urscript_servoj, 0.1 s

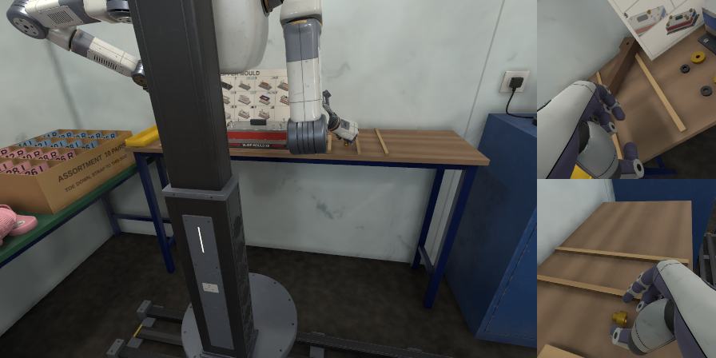R joints -19 5 4 108 -39 -55 119, 442 -375 861, 68 0 -73, 0 -100 0, 19, tips 15 23 124, 15 71 125, 7 43 74, -10 40 66, -21 39 60. L joints 78 88 -127 134 6 -46 87, 351 335 950, 0 0 -100, -100 0 0, 18, tips 17 -24 106, 17 -70 107, 6 -44 74, -10 -40 66, -21 -39 60. Torso joints 845. Base. Camera -680 -310 1234, 87 21 -45, 21 -98 -5
servoj([-0.3298, 0.0907, 0.0652, 1.8780, -0.6892, -0.9570, 2.0702]) # right
rq_move(203) # right
set_thumb([0.015, 0.023, 0.124]) # right
set_index([0.015, 0.071, 0.125]) # right
set_middle([0.007, 0.043, 0.074]) # right
set_ring([-0.010, 0.040, 0.066]) # right
set_little([-0.021, 0.039, 0.060]) # right
servoj([1.3563, 1.5345, -2.2140, 2.3433, 0.0971, -0.8082, 1.5255]) # left
rq_move(207) # left
set_thumb([0.017, -0.024, 0.106]) # left
set_index([0.017, -0.070, 0.107]) # left
set_middle([0.006, -0.044, 0.074]) # left
set_ring([-0.010, -0.040, 0.066]) # left
set_little([-0.021, -0.039, 0.060]) # left
set_torso([0.845])
set_base([0.000, 0.000, 0.0000])

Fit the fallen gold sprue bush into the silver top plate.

servoj([-0.3090, 0.1081, 0.0408, 1.8192, -0.7184, -0.9581, 2.1385]) # right
rq_move(204) # right
set_middle([0.007, 0.043, 0.073]) # right
set_ring([-0.011, -0.040, 0.066]) # left
set_base([0.000, 0.000, -0.0002])
